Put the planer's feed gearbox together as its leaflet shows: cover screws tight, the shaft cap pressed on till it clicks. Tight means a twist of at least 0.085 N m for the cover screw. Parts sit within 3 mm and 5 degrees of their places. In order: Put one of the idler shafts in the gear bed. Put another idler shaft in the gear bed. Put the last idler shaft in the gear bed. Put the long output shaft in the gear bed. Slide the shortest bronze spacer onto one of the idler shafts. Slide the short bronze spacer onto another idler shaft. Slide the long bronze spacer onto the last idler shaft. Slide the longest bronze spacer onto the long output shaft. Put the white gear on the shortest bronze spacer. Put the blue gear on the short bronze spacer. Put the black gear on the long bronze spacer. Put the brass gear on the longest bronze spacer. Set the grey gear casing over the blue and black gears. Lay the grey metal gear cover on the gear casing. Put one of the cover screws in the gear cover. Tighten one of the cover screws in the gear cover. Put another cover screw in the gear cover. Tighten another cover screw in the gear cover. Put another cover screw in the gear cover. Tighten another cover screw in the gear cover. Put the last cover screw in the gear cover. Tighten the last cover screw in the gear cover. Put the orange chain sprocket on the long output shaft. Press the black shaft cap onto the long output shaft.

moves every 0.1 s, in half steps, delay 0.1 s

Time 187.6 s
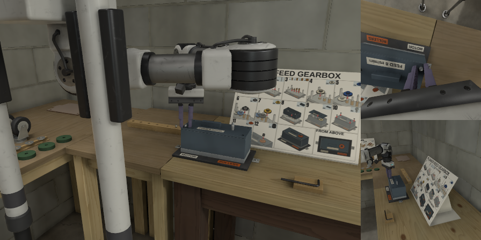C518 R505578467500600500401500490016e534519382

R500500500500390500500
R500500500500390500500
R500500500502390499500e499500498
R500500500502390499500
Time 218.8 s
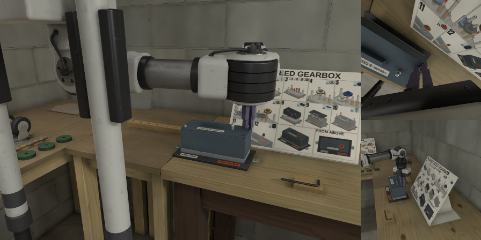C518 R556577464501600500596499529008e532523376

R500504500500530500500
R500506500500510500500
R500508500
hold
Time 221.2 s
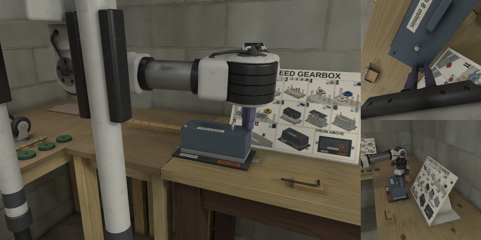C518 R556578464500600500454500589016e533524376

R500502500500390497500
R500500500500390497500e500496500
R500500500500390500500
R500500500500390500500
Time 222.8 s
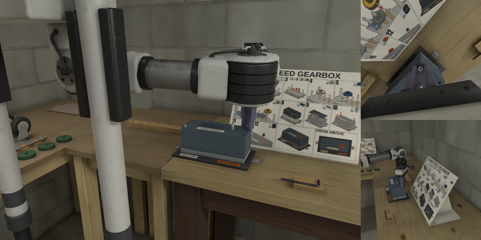C518 R556578464500600500559500420016e533524376

R500500500500432500500
R500500500500470500500
hold
hold
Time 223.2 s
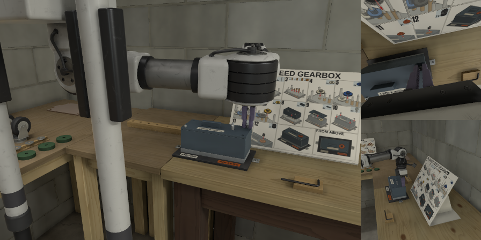C518 R556578464500600500592500460009e533524376

hold
hold
R500500500500546500500
R500500500500592500500e500500500
R500500500500608500500
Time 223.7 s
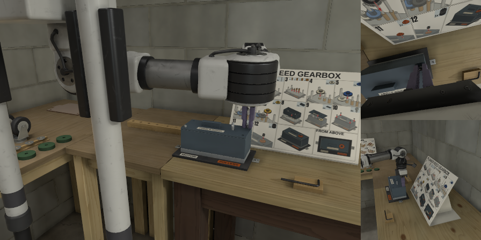C518 R555578464500600500586500449009e533524376

R502500499500610500500e500498500
R502500499500610500500
R502500499500610500500e500498500
R502500499501610502500
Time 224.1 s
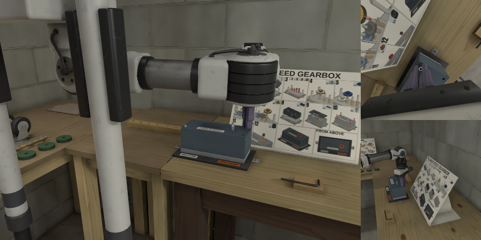C518 R555578464500600500521500402009e533524376

R502500499500610503500
R500500497498610501500e501492502
R500500497498610501500
R500500497498612501500e500496500
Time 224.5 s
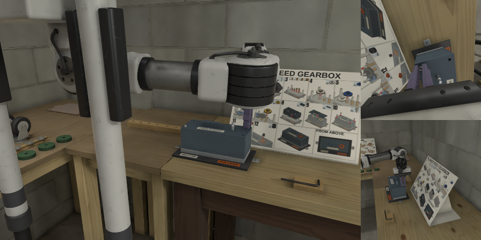C518 R555578464500600501443501418009e533524376

R500500497498612501500
R500500497498610501500e501494502
R500500497498610501500
R499500496498610501500
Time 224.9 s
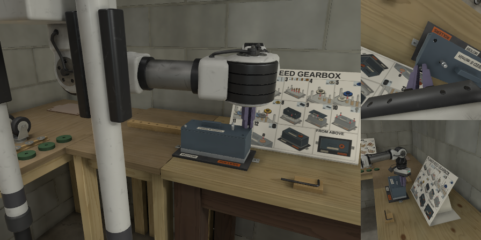C518 R556578464500600501401500486009e533524376

R499500496500610500500e500498500
R499500496498610501500
R499500496500610503500e500496500
R499500498500610503500
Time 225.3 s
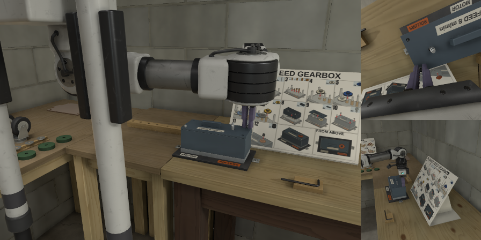C518 R556578464501600501423500563009e533524376

R499500498498610501500
R499500498498610501500e501498502
R499500498500612500500
R499500498500612500500e500496500
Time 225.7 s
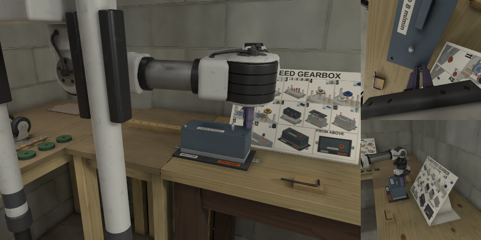C518 R556578464500600500494500600009e533524376

R499500498501610502500
R499500498501610502500
R499500498500610503500e501498502
R499500498498610501500
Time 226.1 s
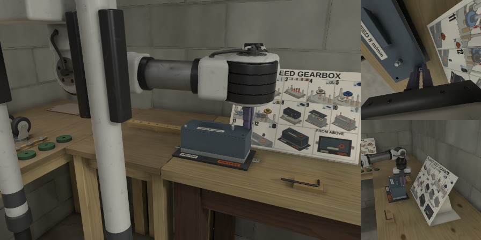C518 R556578464500600501570499572009e533524376

R499500498498602501514
R499500498500568500508
R499500498500524500500
R500500500500464500500e500494500
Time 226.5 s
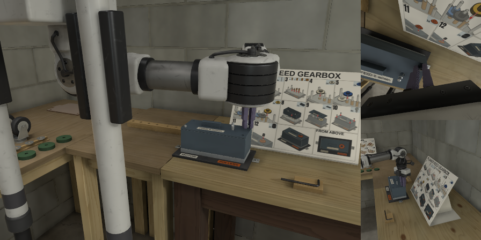C518 R556578464500600500599500511017e533524376

R500500500500414500500
R500500500500392500500e500498500
R500500500500390500500
R501500502499390498500e501494502
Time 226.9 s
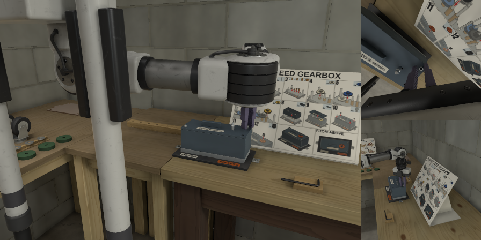C518 R555578463500600500582500557017e532524376

R500500500500390497500
R500500500500390500500e500502500
R500500500500390500500
R500500500500390500500e501494502
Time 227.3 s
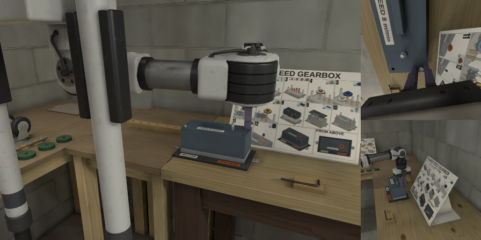C518 R556578463500600500514500599017e533524376

R500500500500390500500
R500500500500390500500
R500500500500390500500e500502500
R500500500500390497500
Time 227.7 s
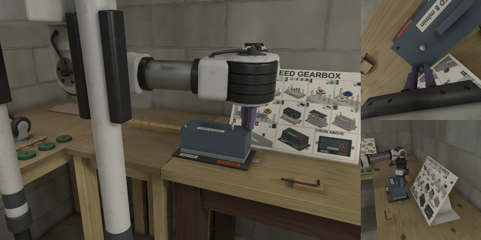C518 R555578464500600500437500578017e533524376

R500500500500390497500e500494500
R500500500500390500500
R500500500500390500500e500498500
R500500500500390500500
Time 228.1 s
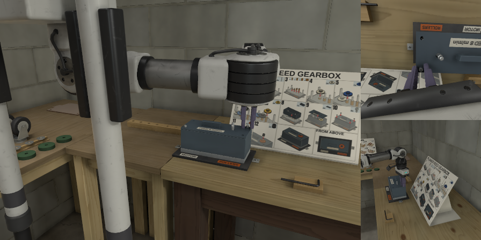C518 R556578464500600500400500507017e533524376

R500500500499390498500e501496502
R500500500500390497500
R500498500500390500500e500500500
R500498500500392500500
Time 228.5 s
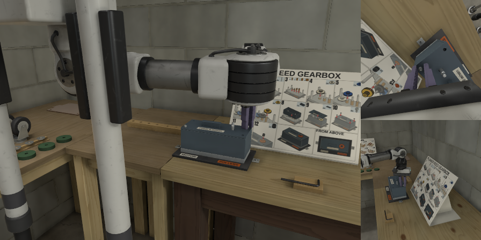C518 R555578464500600500427501431017e533524376

R500500500500390500500e500500500
R500502500500390500500
R500500500502390499500e500496500
R500500500502390499500
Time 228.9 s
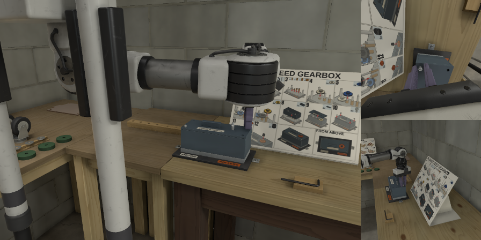C518 R556578464500600500500500400017e533524376

R500500500500390497500e500496500
R500500500499390498500
R500500500500398500483
R500500500500432500500e500500500
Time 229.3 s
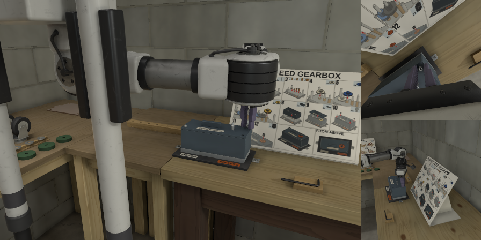C518 R555578464500600500574500432017e533524376

R502500499500470500500
R500500500500492500500
hold
hold
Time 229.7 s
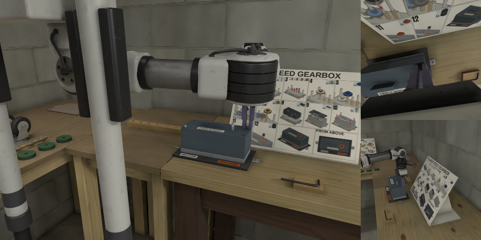C518 R555578464500600500591500459009e533524376

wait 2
R500500500500546500500
R500500500500590500500e500500500
R500500500500608500500
R502500499500610500500e500498500
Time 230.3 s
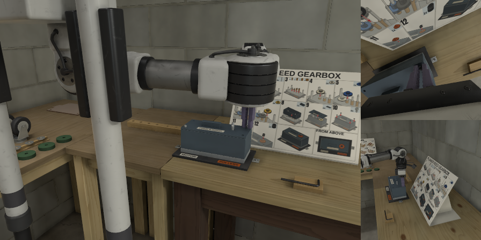C518 R555578464500600500573500432009e533524376

R502500499501610502500
R502500499500610500500e500498500
R502500499500610500500e500496500
R502500499500610500500
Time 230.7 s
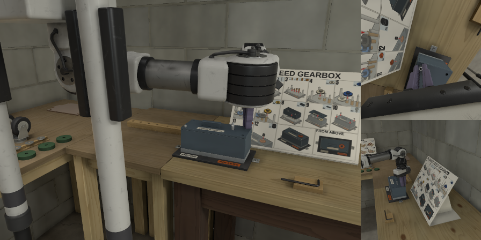C518 R555578464500600501500501400009e533524376

R503500498498610501500e500496497
R502500496498610501500
R502500496498610501500e500496500
R502500496498610501500
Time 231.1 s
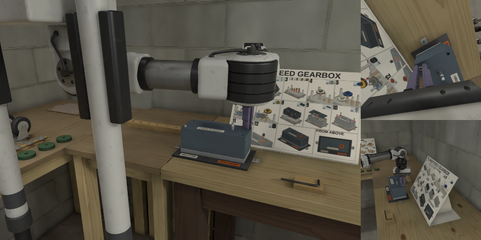C518 R555578464500600501427501432009e533524376

R500500497498610501500e500496497
R499500496498610501500
R499500496498610501500
R499500496498610501500e500498500
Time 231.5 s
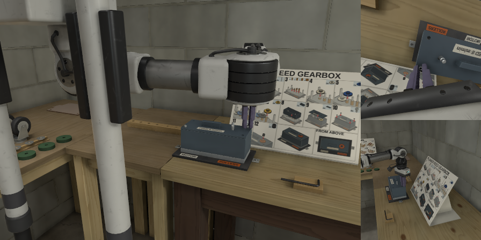C518 R556578464500600501400500507009e533524376

R499500496498610501500
R499500496498610501500e500498500
R499500496500610503500
R498500497501610502500e499496496
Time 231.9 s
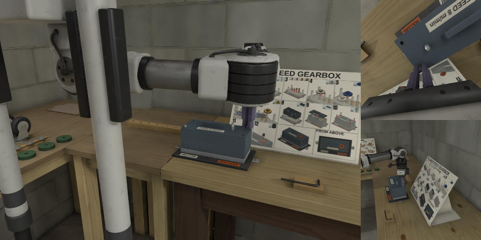C518 R556578464501600500438500578009e533524376

R498500497498610501500
R498500497498610501500
R498500497500610503500e500496500
R498500497501610502500
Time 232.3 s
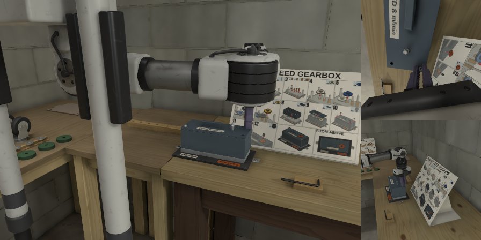C518 R556578464501600500515500599009e533524376

R499500498500610500500
R497500500498610501500e501498502
R497500500500610503500
R499500498501602502514
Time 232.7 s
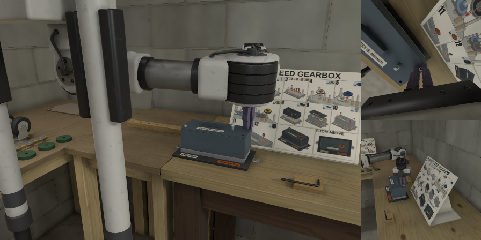C518 R556578464501600500583499556009e533524376

R499500498500568500508e500496500
R500500500500524500500
R498500501500464500500
R500502500500414500500
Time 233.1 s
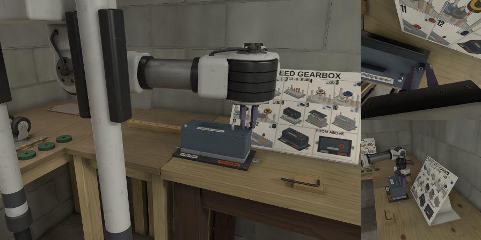C518 R556578464500600500600500510023e533523376

R500500500500392500500e500502500
R502500499500390500500
R500500500500390500500e501494502
R500500500500390500500
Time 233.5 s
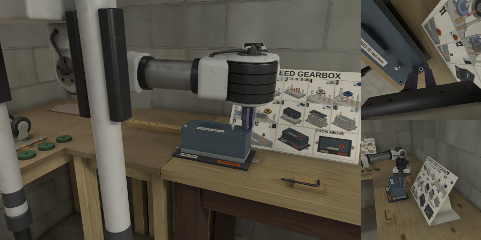C518 R556578463500600500569500573017e533524376

R500500500500390497500e500496500
R501500502502390499500
R500500500500390500500
R500500500500390500500e500500500
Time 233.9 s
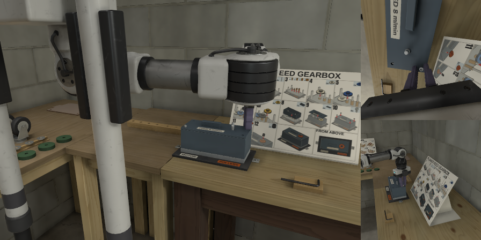C518 R556578464500600501494499600017e533524376

R500500500499390498500
R500500500499390498500e501494502
R500500500500390500500
R500500500500390500500e500496500
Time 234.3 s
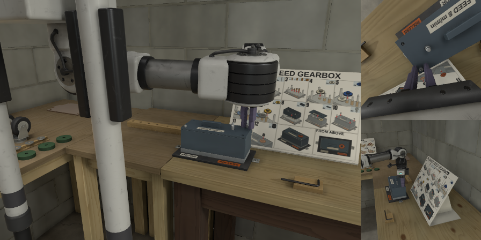C518 R555578464500600500422500563017e533524376

R500500500502390499500
R500500500502390499500
R500500500499390498500e501498502
R500500500499390498500
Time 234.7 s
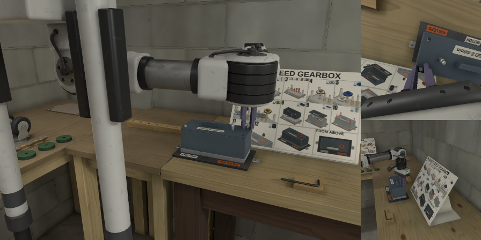C518 R555578463500600501401500486017e532524376

R500498500500390500500e500498500
R500498500500390500500
R500500500500390500500e501496502
R500502500500390500500
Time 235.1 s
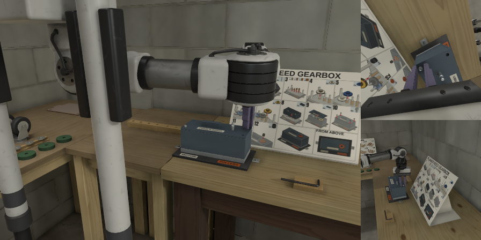C518 R556578464500600500443500418017e533524376

R500500500500390497500e500496500
R500500500502390499500
R500500500500390500500
R500500500500392500500e500502500
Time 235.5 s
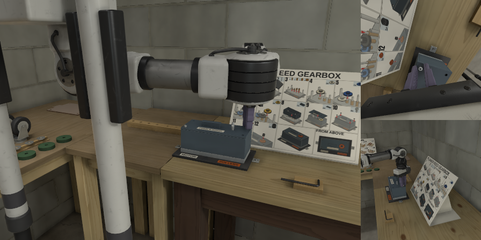C518 R555578464500600500522500402017e533524376

R500500500502390499500
R500500500502396499483e500494500
R500500500499432498500
R500498500499470498500
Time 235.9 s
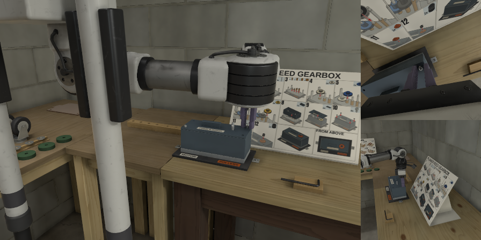C518 R555578464500600501585500448017e532524376

R500500500
hold
hold
hold
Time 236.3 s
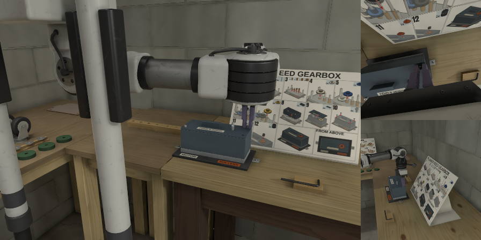C518 R556578464501600500591500459008e533523376

hold
R500500500501546502500
R500500500501592502500e500500500
R500500500500608500500
R502500499500608500500
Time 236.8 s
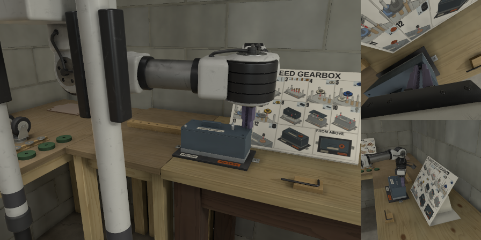C518 R555578464500600501566500425008e533524376

R502500499500610500500e500500500
R502500499498610501500
R502500499498610501500e501494502
R502500499500610500500
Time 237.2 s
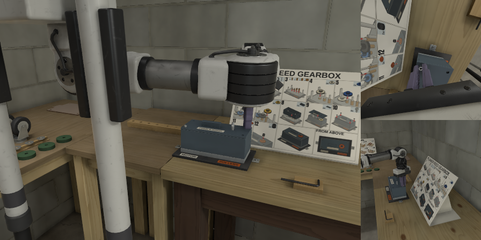C518 R555578464500600500490500400008e533524376

R500500497500610500500e500496500
R500500497500610500500
R500500497498610501500e500500500
R500500497500610503500
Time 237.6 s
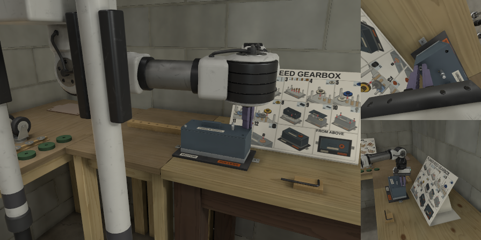C518 R555578464501600501420501440008e533524376

R500500497498610501500e500496497
R499500496498610501500
R499500496498610501500e500496500
R499500496500610503500
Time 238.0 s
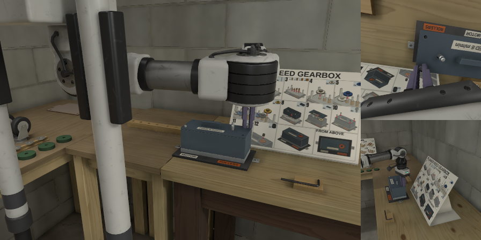C518 R556578464501600501401500517008e533524376

R499500496500610503500e500498500
R499500496498612501500
R498500497498610501500e500498500
R498500497500610503500
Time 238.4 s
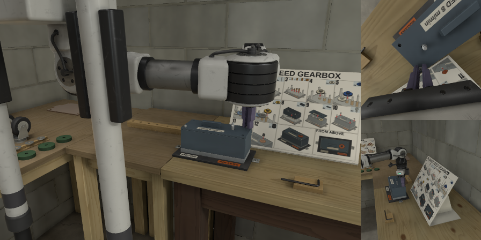C518 R556578464501600501446500584008e533524376

R498500497500610503500e500498500
R498500497500610503500
R498500497498610501500e501494502
R499500498498610501500
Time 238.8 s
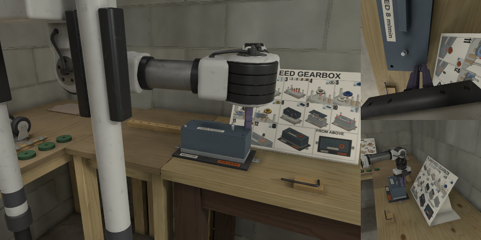C518 R556578464500600501525499597008e533524376

R499500498498610501500
R499500498501610502500e500496500
R499500498501610502500
R499500498500602500514
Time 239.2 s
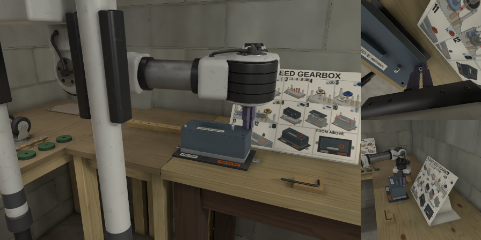C518 R556578464500600501588500547008e533524376

R499500498498568501508
R500500500500524500500
R500500500500466500500e500496500
R500500500500420500500
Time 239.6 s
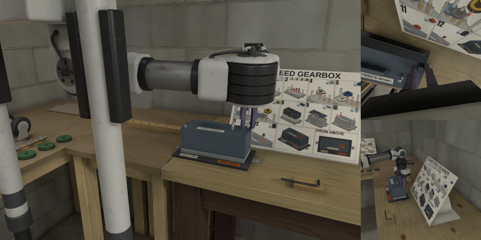C518 R556578464500600500599500513019e533524376

R500500500500400500500e501494502
R500500500500396500500
R500500500499396498500
R500500500502396499500e500496500
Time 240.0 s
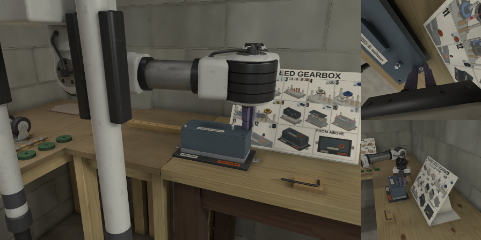C518 R556578463500600500565500576016e533524376

R500500500500396500500
R500500500500398500500
R498500501500398500500e500504500
R500500500502396499500
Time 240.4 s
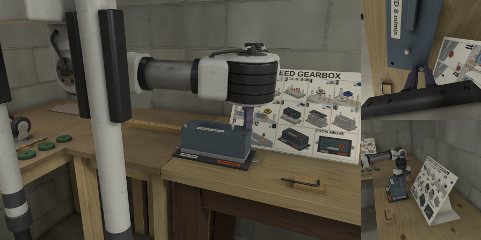C518 R555578464500600500494500600016e533524376

R500500500500396497500e500496500
R500500500499396498500
R500500500500396500500e500498500
R500500500500398500500
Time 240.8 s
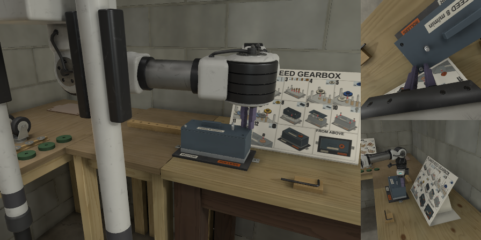C518 R555578464500600500425500566016e533524376

R500500500499398498500e501494502
R500500500499396498500
R500500500500396500500
R500500500500396500500e500500500
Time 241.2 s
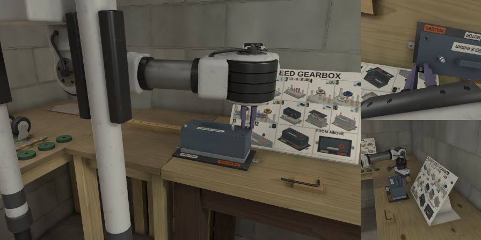C518 R555578464500600500400500495016e533524376

R500500500500396500500
R500500500500396500500e500498500
R500500500502398499500
R500500500502404499483e500496500
